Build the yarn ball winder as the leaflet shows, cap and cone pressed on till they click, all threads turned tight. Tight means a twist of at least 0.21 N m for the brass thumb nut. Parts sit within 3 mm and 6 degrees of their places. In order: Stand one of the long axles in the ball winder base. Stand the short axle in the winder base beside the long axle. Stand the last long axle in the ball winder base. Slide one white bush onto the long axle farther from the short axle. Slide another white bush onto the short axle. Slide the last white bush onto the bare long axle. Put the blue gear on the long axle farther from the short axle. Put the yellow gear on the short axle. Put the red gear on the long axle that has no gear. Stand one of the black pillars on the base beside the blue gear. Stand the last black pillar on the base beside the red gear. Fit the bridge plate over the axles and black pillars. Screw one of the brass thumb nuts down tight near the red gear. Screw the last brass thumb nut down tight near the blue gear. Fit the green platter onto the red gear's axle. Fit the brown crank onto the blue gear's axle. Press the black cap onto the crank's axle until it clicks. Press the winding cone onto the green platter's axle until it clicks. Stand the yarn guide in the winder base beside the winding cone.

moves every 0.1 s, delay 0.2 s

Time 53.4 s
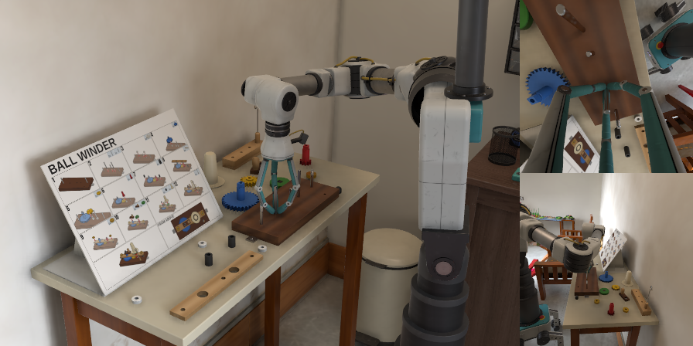C525 R508699641500600500510500400006t500492699i507504700m489506700e565635708

Rt500497500i503502500m498502500
Rt500495500i505503500m497502500
Rt500496501m499501501
hold
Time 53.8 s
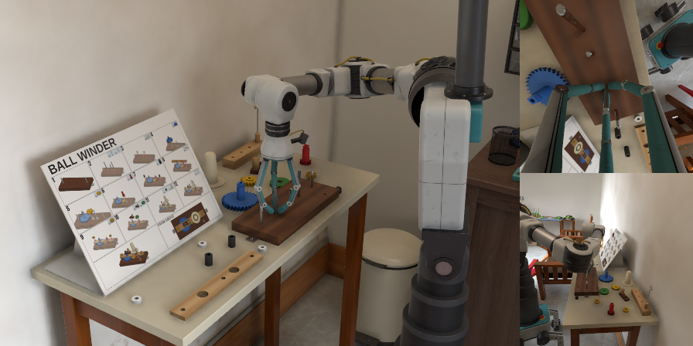C525 R508699641500600500510500400012t500489699i510506699m487507699e565635708

hold
Rt500499500
hold
hold
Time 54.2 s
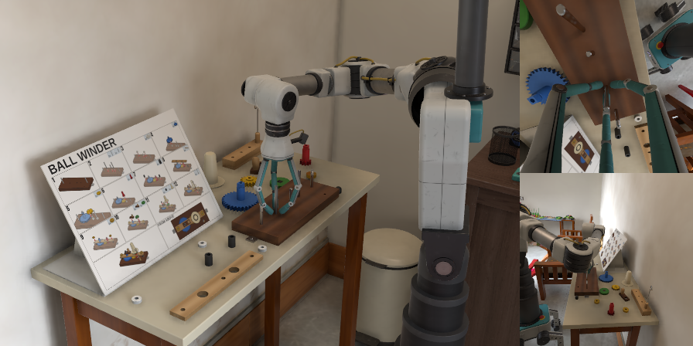C525 R508699641500600500510500400017t500485700i513508699m487508700e565635708

hold
R501494499
R501484499
R500472499
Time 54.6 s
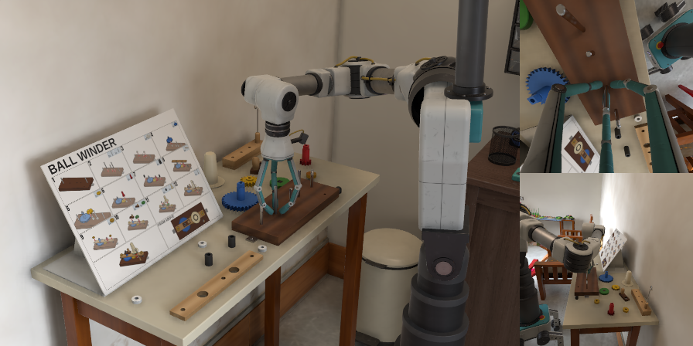C525 R508699641500600500510500401018t500484700i513508699m487508700e565635708

R500461498
R500451498
R500441498e491470503
R494441491t500495500i505503500m495503500e482463499
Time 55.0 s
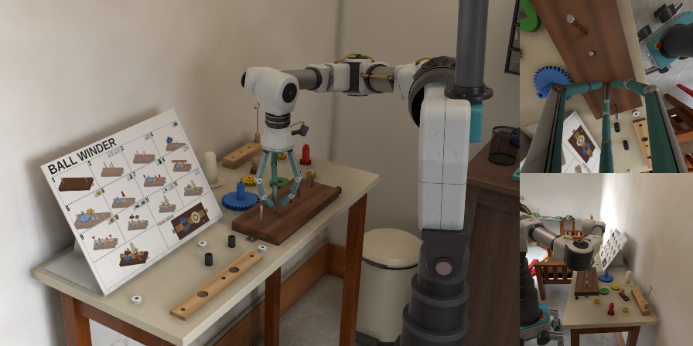C525 R508690641500600500510500400018t500484700i513508699m487508700e563632708

R483449479500499500500t500493500i507504500m494504500e469458492
R470468463500497499500e454462481
R458491451500496499500e443476470
R451509443500495500500e439492461
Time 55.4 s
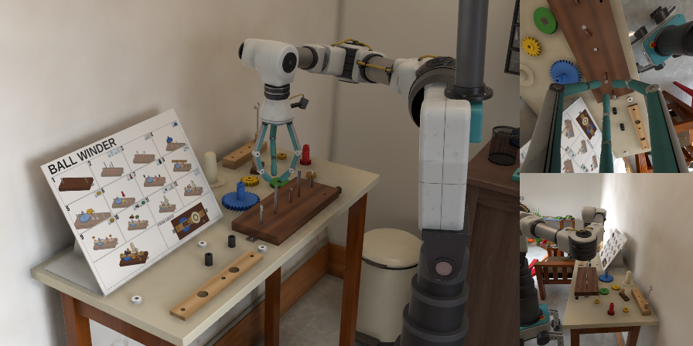C525 R505672638500600500511500401030t500478700i518511699m482511700e553619706

R449520439500495500500
R448522438500495501500
R448523438500494501500
R448523438500494501500
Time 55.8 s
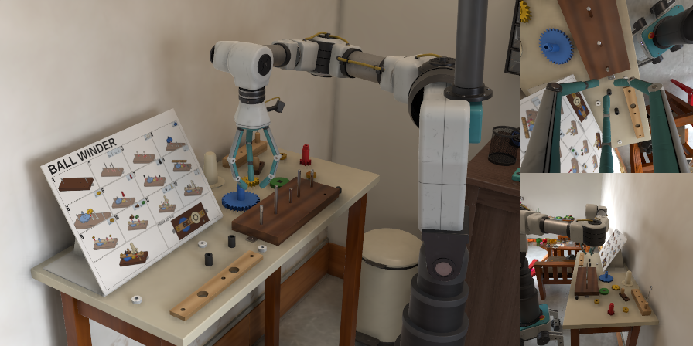C525 R489675620501600500516500401033t500477700i520512699m481512700e532618691

R448523438500493501500
R449523438500494501500
R449523439500494502500
R449522439500494502500
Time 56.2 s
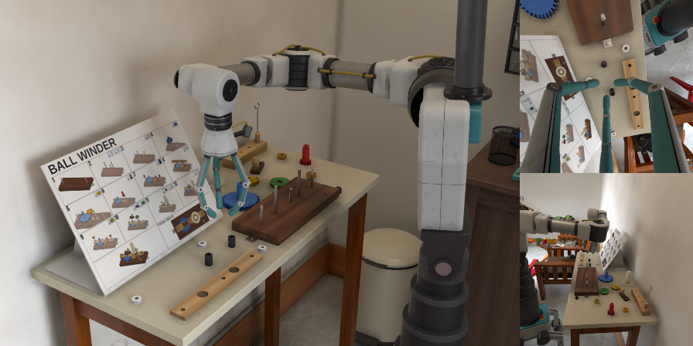C525 R471683600502600500523500403033t500477700i520512699m481512700e516621671

R448522439499494502500
R449521440499494501500
R452520444500495501500
R457518449500496501500
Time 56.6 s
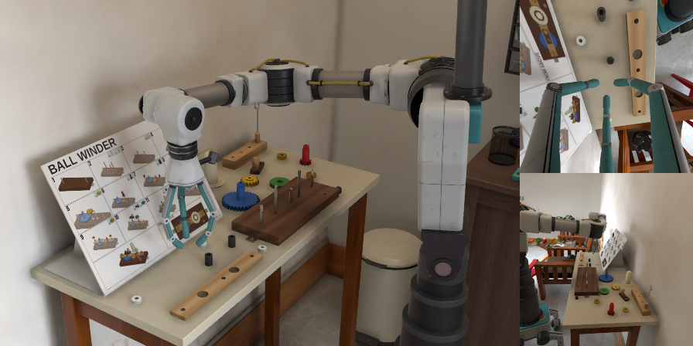C525 R454690580501600500530500404033t500477700i520512699m481512700e505623647

R463516456500497502500
R469515464500497502500
R476515472
R483514480
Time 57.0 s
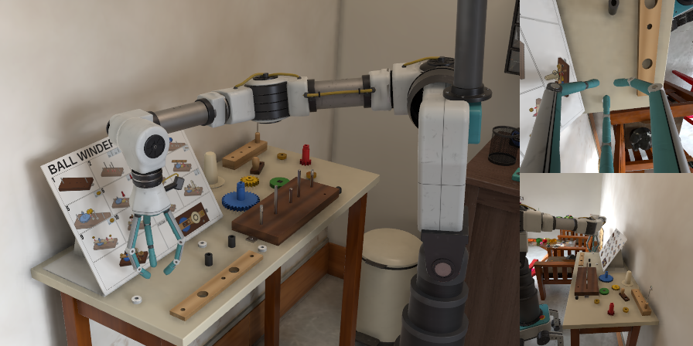C525 R440697563502600500534500406033t500477700i520512699m481512700e502623624

R490512487
R495509493
hold
hold
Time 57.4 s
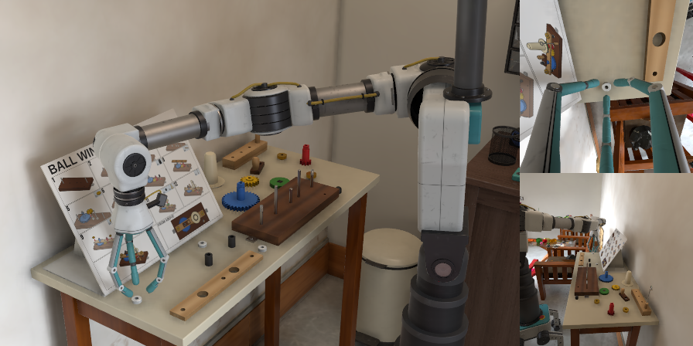C525 R434701557501600500535500406033t500477700i520512699m481512700e502624613

hold
hold
hold
hold
R502499500
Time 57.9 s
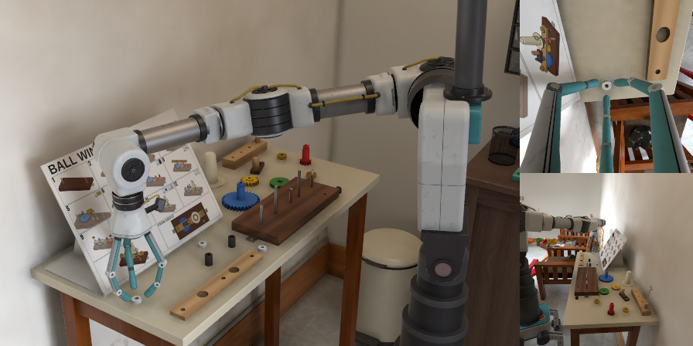C525 R433702556500600500535500406033t500477700i520512699m481512700e502625613

hold
hold
R501499500
hold
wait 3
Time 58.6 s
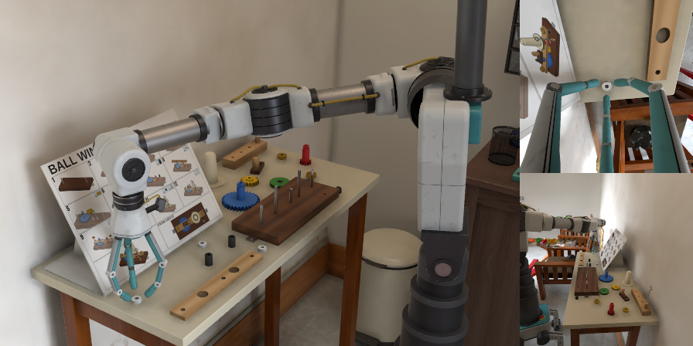C525 R434702556500600500535500406033t500477700i520512699m481512700e502625613

hold
R501503499
R501507499t500503500i498499500m503498500
R501509499t500505500i496497500m505497500
R501508499t500505500m505497500
R502505499t500505500i496498500m505497500
R502503499t500505500i496498500m505497500
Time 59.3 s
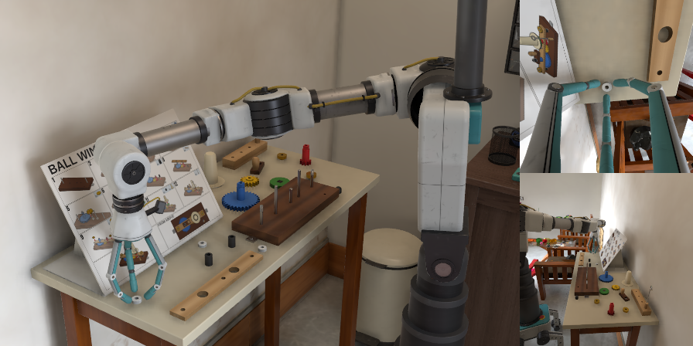C525 R433705556500600500535500406025t500481700i517510699m484509700e502626613

Rt500505500i496498500m505497500
Rt500501500i499499500m502498499
Rt500505498i494496498m507496497
Rt500507497i491494496m510494496
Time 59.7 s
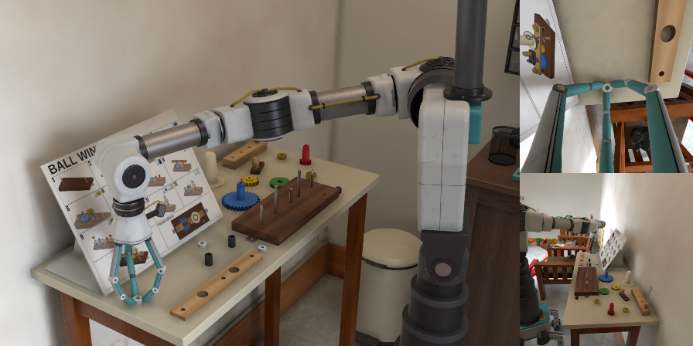C525 R434706556500600500535500406017t500486700i514509700m488507700e502626613

hold
Ri491495497m509495497
R503496502m509496497
R508490508
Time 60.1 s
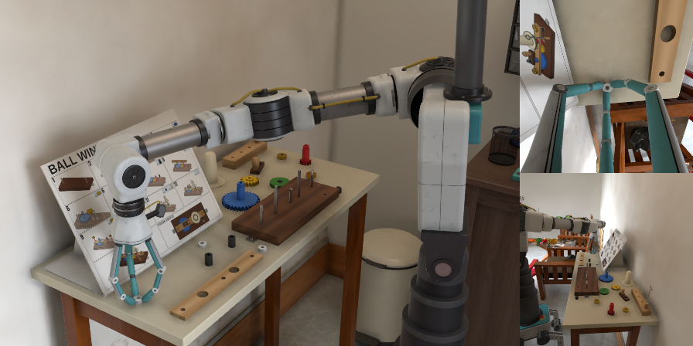C525 R434706556500600500535500406015t500487699i514508699m489506700e503626613

R515485516
R522482525500501500500
R530481533499502500500
R536480540499503500500
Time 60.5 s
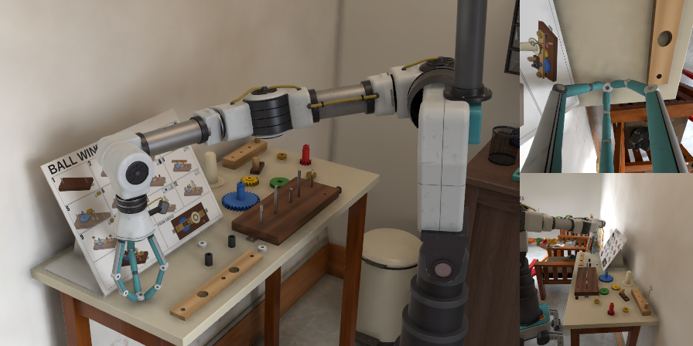C525 R436703559500600500535500406015t500487699i514508699m489507700e502626622

R543480547500503499500
R548479553500504499500
R551478557500505499500
R553477560500506499500
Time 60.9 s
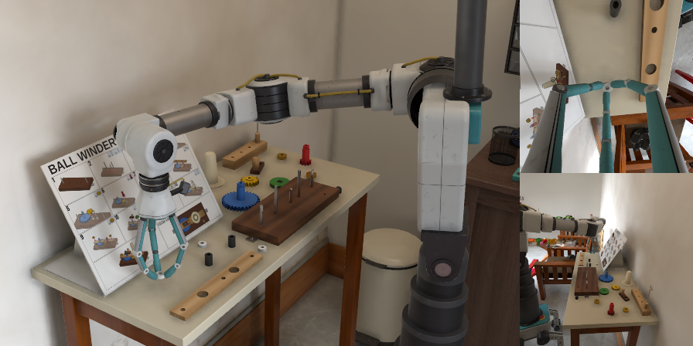C525 R448697573499600500532500405015t500487699i514508699m489507700e505625646

R554477560500506499500
R555478560501506498500
R554478559501505498500
R554478559501505499500
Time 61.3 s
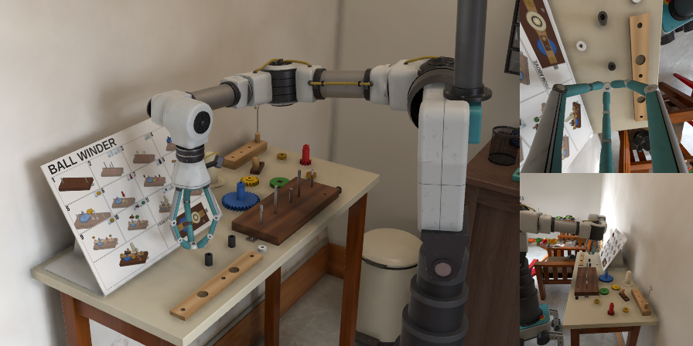C525 R465690593499600499526499403015t500487699i514508699m489507700e516623670

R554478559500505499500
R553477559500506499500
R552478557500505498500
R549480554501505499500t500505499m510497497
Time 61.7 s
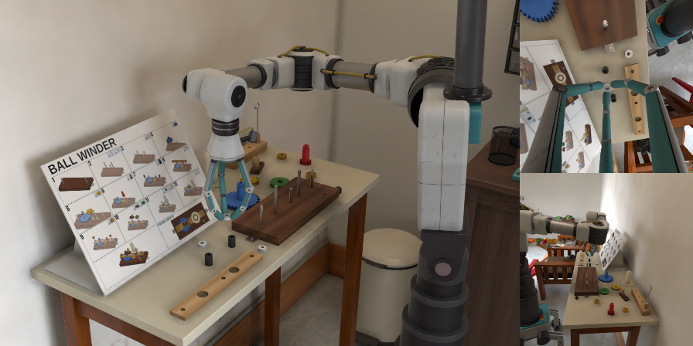C525 R482683613499600499520500402015t500487699i514508699m489507700e532621691

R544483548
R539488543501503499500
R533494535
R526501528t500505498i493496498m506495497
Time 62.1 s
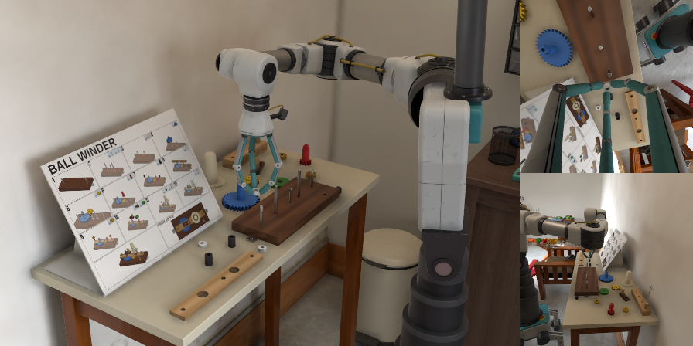C525 R498677631499600499515500401015t500487699i514508699m490507700e550618704

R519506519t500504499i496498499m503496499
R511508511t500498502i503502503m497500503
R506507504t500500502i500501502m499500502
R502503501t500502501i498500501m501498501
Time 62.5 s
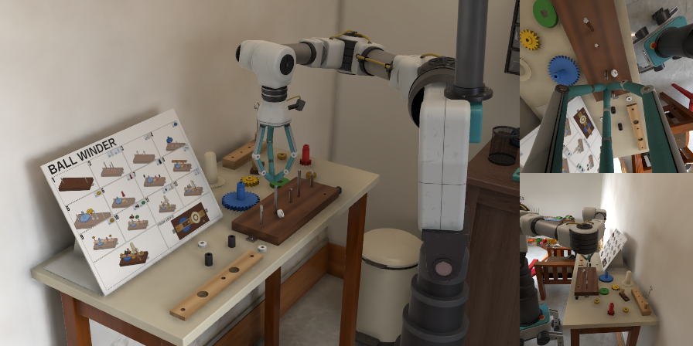C525 R506677640500600500514500401000t500493698i507503697m496503697e561618710

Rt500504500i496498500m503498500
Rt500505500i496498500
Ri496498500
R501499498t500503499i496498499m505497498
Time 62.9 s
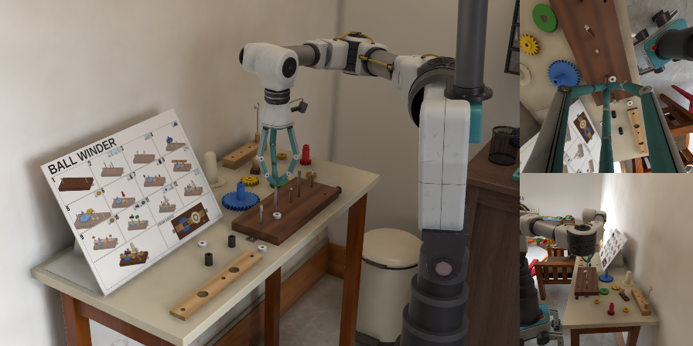C525 R507679641500600500514500401000t500494700i506504700m495503700e561619710

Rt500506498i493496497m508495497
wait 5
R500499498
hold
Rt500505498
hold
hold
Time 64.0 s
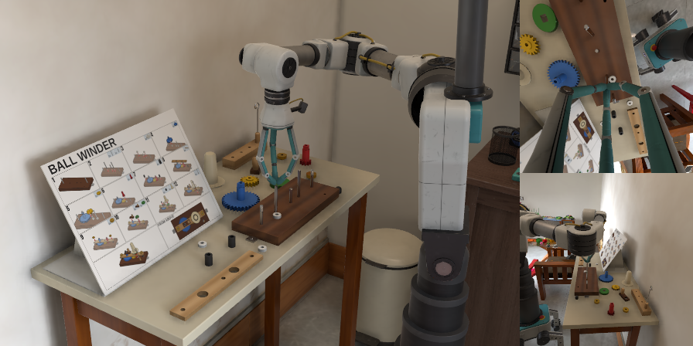C525 R507679641500600500514500401000t500495700i505503700m496503700e561619710

R501490498t500502498i496497498m505497497
R503480497500498501500t500494499i503502499m497502499
R507470494500493501500t500485500i512507500m487507500
R512464489500485500500t500484500i514508500m485509500
R520461481501475500500
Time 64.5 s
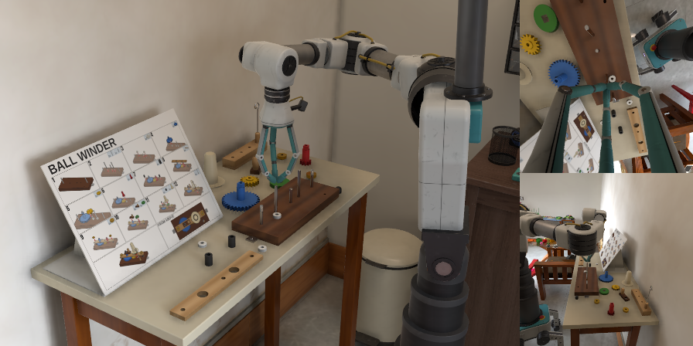C525 R507676641500600500515500401004t500491699i507504699m494504699e561617710

R522461476501465500500
R509470484500457500500m499500500e493482497
R491485496500451499500e496485498
R482515505500451499500e503499501
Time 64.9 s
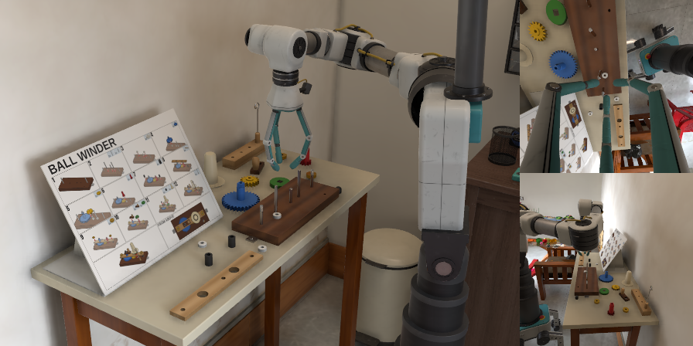C525 R513663635499600500543501410033t500477699i520511699m480512699e557612708

R485543506500454500500
R493560503500467500500
R498562501500480501500
R500555499
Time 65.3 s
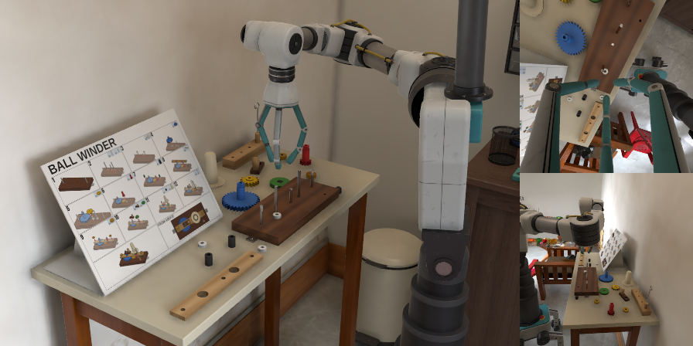C525 R508669636500600500583500445033t500477699i520511699m480511699e557614708

R500548498
R501539498
R501532499
R501523499
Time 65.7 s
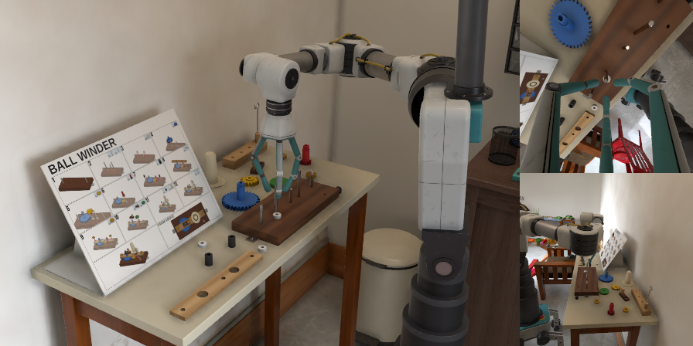C525 R508688636500600500589500455033t500477699i520511699m480511699e559622708

R501515499
hold
hold
R500500499
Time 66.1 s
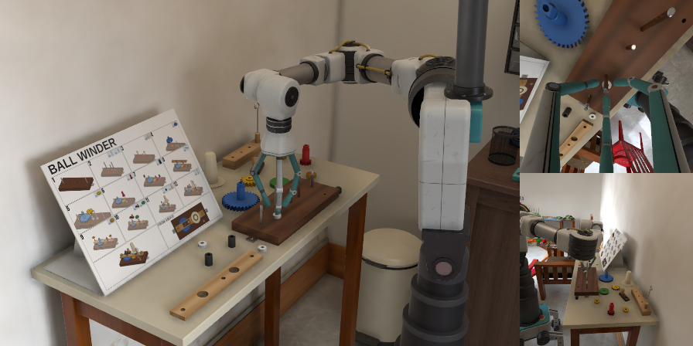C525 R508696637500600500589500455033t500477699i520511699m480511699e560625708

hold
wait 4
R501503498
R501507498t500502500i498499500m502499500
R501509498t500504500i496498500m504498500
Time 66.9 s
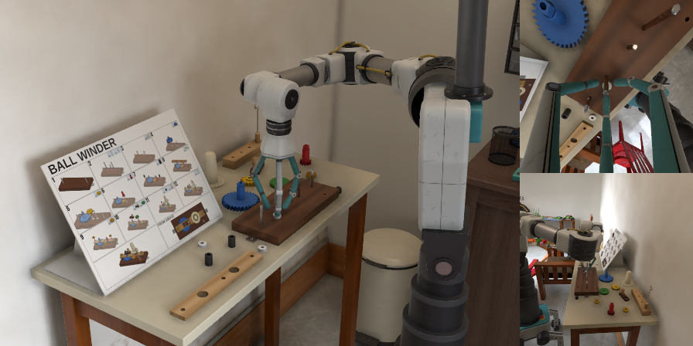C525 R508696637499600500589500455033t500477699i520511699m480511699e560625708

R501508499i496498500m504498500
R501505499t500504500i496498500m504498500
Rt500504500i496498500m504497500
Rt500504500i496498500m504497500
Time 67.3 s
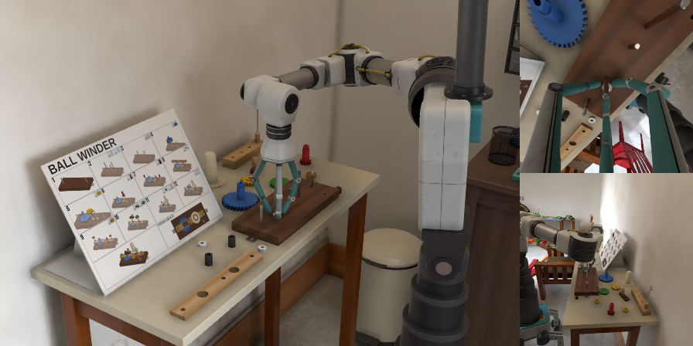C525 R508699636499600500589500455023t500481699i516509699m485509699e560626708

Rt500504500i496498500m504498500
Rt500499500i499500500m501500500
Rt500503499i494497498m506497498
Rt500506498i491495496m509495496
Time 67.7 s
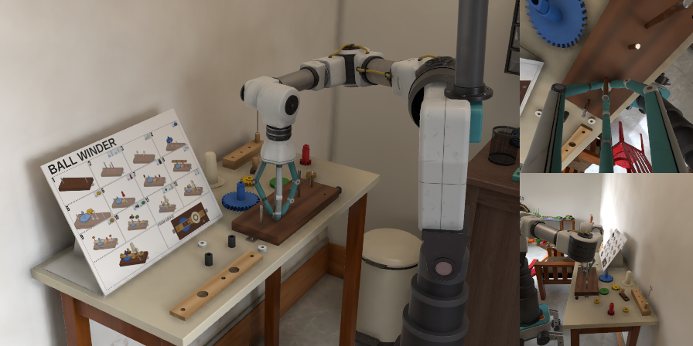C525 R508699636499600500589500455018t500484699i513508700m487507700e560626708

hold
R500494499
R500485499
R500472498e499487501
R501460498e498481501
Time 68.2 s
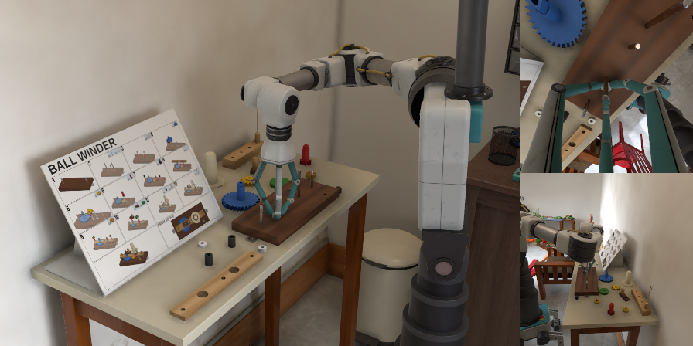C525 R508699637499600500589500455016t500485699i513507699m488506699e560626708

R501449499
R501441500
R501444503500501499500
R500456508
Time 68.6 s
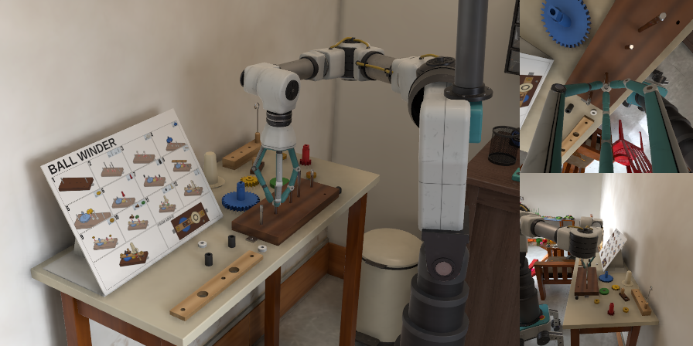C525 R508686636499600500589501455016t500485699i513507699m488506699e559619709

R499478510
R499501510501501500500
R500515507m508497497
R501518503
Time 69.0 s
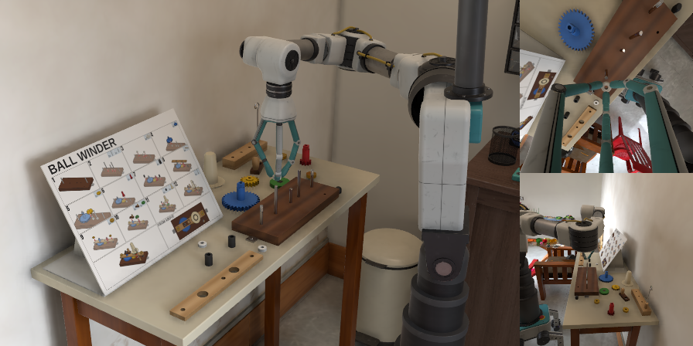C525 R508673639500600500589500454016t500485699i513507699m488506699e560616709

R501513500
R501506499500500500500
hold
hold
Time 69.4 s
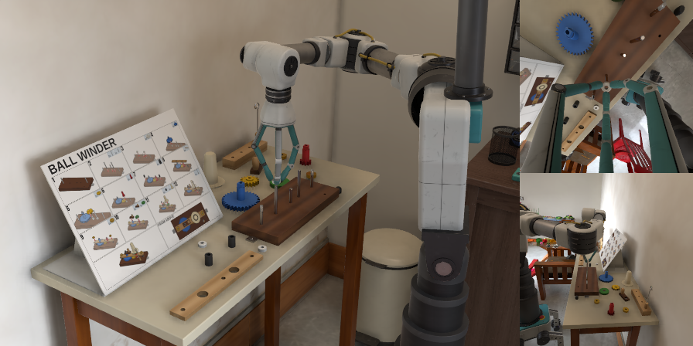C525 R508679641500600500589500454016t500485699i513507699m488506699e561618710

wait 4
R500500498
R500501498t500506498m508498498
R500502498
R500503498
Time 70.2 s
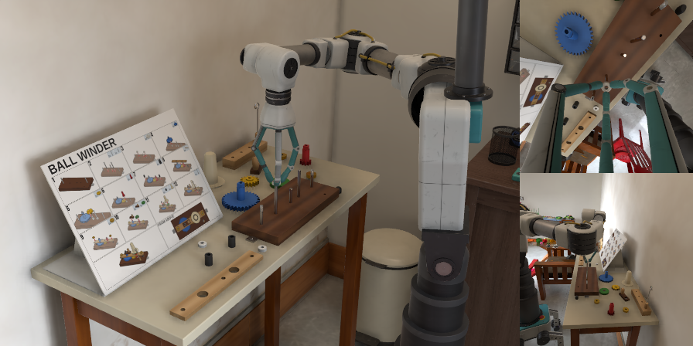C525 R508679641500600500589500454016t500485699i513507699m489507699e561618710

R501504499
R501504499
hold
hold
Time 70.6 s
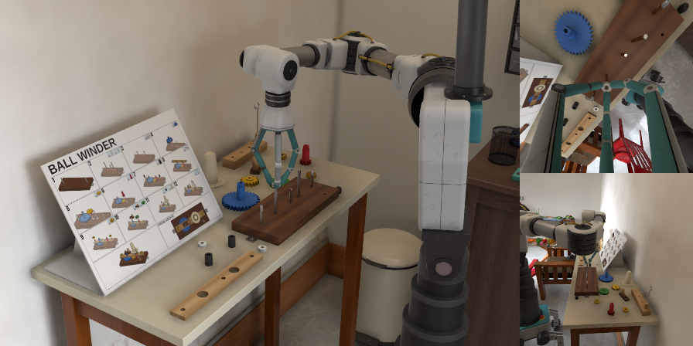C525 R507681641500600500589500454016t500486698i513507699m489507699e561618710

hold
R500504498i491496497m508496497
R500510498
R501518499
R501523499
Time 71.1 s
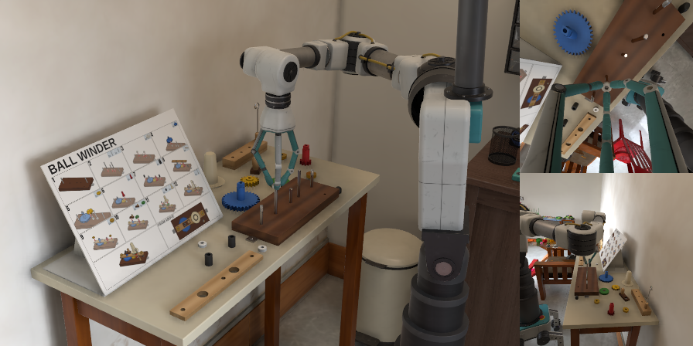C525 R507682641500600500589500454016t500486698i513508699m488507699e561619710

R501528499
R501531499
R500529499e505508501
R500525499
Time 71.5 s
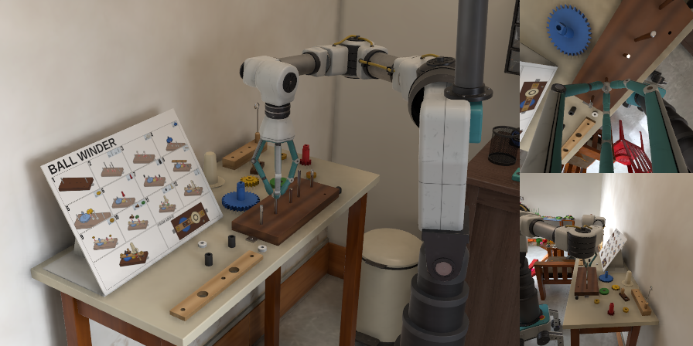C525 R507690641500600500589500454016t500486698i513508699m488507699e562623710

R500518499
R501513499t500504499i493497498m506497498
Rt500501500i498499500m502499500
Rt500499500i501500500m499500500
